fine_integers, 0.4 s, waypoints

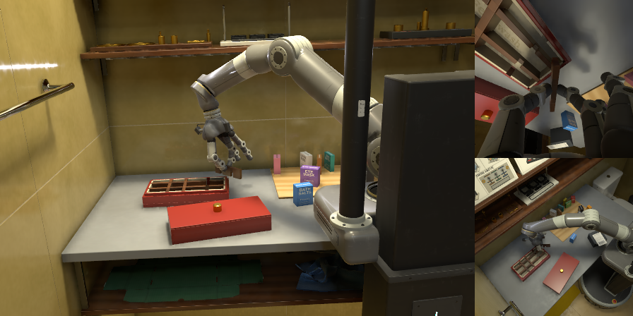R 582 368 114, -11 -20 -97, 66 -75 8, 4, tips 0 -15 175, 30 95 176, 0 13 178, -30 98 176. Camera -865 492 606, 95 -11 -31, -13 -99 -4
58193,36756,11398,27936,10496,-2595,404,0,-1455,17505,3034,9526,17576,0,1279,17759,-3034,9785,17558

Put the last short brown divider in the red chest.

58175,40637,11055,29973,4026,-3139,0,0,762,16328,3034,9497,17588,0,-2221,15764,-3034,9777,17564
